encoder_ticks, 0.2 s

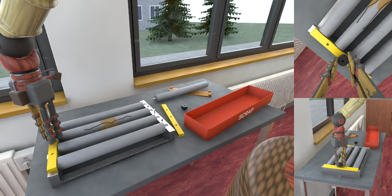R joints -29 33 26 69 0 51 -92, 636 337 939, 0 0 -100, -86 -51 0, 27. Torso joints 244. Camera 141 354 1254, 68 -57 -46, -66 -75 -3
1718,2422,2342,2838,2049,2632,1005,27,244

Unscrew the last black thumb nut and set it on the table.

1718,2417,2343,2841,2048,2629,668,19,244
